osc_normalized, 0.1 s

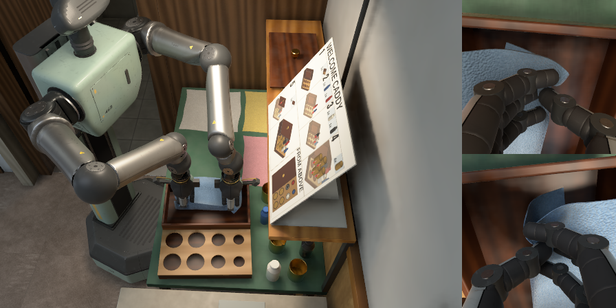R 431 -111 871, -1 2 -100, -44 90 2, 0, tips 0 4 141, 23 -5 139, 0 21 146, -23 2 145. L 576 -44 868, -1 0 -100, 45 -89 0, 0, tips 0 9 141, 23 8 139, 0 -6 149, -23 2 142. Base. Camera 908 -696 2065, -28 55 -78, 89 45 0

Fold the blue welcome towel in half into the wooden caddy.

[0.015, -0.032, -0.033, 0.000, 0.000, 0.000, 1.00, 0.000, 0.000, 0.000, 0.000, 0.000, 0.000, 0.000, 0.000, 0.000, 0.000, 0.000, 0.000, 0.012, -0.030, -0.035, 0.000, 0.000, 0.000, 1.00, 0.000, 0.000, 0.000, 0.000, 0.000, 0.000, 0.000, 0.000, 0.000, 0.000, 0.000, 0.000, 0.000, 0.000, 0.000]
